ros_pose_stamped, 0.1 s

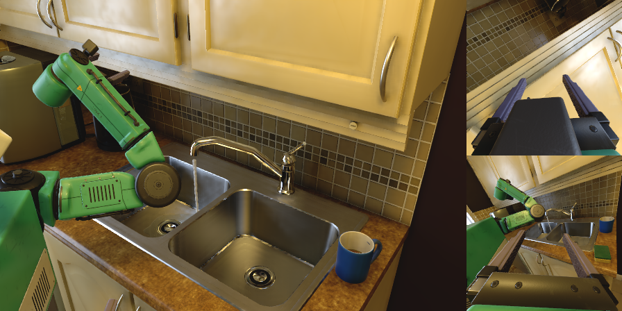R 321 -120 468, 12 99 -7, 92 -14 -38, 80. L 205 567 595, 34 94 -10, -83 34 45, 77. Camera 385 -467 886, 11 87 -48, 99 -13 0
right_pose: {position: {x: 0.3206, y: -0.1195, z: 0.4678}, orientation: {x: -0.631, y: -0.370, z: -0.415, w: 0.541}}
right_gripper: {position: 0.0800}
left_pose: {position: {x: 0.2053, y: 0.5674, z: 0.5951}, orientation: {x: -0.274, y: 0.688, z: 0.504, w: 0.445}}
left_gripper: {position: 0.0774}

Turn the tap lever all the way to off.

right_pose: {position: {x: 0.3209, y: -0.1198, z: 0.4677}, orientation: {x: -0.631, y: -0.370, z: -0.415, w: 0.541}}
left_pose: {position: {x: 0.2243, y: 0.5451, z: 0.5868}, orientation: {x: -0.190, y: 0.722, z: 0.526, w: 0.407}}
left_gripper: {position: 0.0684}
